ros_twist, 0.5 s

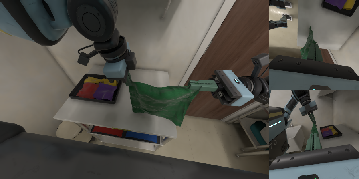R 404 -148 303, 1 100 -8, 100 -1 0, 2. L 407 67 283, 18 -19 -97, 98 2 18, 2. Base. Head 8 50. Camera 177 11 517, 64 9 -76, 15 -99 0

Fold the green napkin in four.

right_twist: {linear: {x: -0.001, y: -0.006, z: -0.007}, angular: {x: 0.07, y: 0.01, z: -0.02}}
right_gripper: {position: 0.000}
left_twist: {linear: {x: -0.004, y: 0.001, z: 0.009}, angular: {x: 0.07, y: 0.00, z: -0.01}}
left_gripper: {position: 0.001}
cmd_vel: {linear: {x: 0.000, y: 0.000}, angular: {z: 0.000}}
head: {pan: 0.00, tilt: 0.00}
